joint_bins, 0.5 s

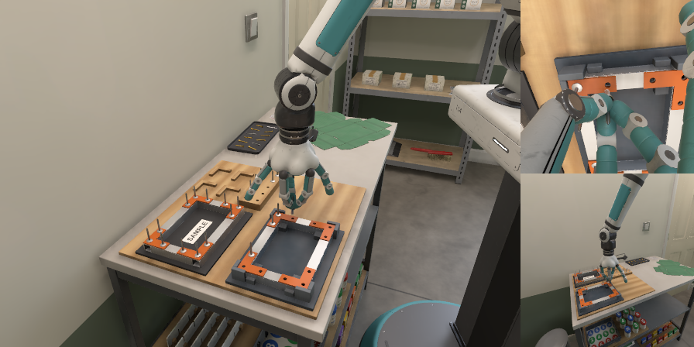R joints -9 35 113 0 32 -89, 540 76 88, 0 0 -100, -14 99 0, 0, tips 0 -6 146, 90 -29 145, 5 6 147, -6 7 147, -94 -31 143. Torso joints 775. Base. Camera 575 779 560, 4 -87 -50, -100 -3 -3

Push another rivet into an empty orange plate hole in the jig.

128 130 128 128 126 128 0 128 128 128 128 128 128 128 128 128 128 128 128 128 128 128 128 128 128 128
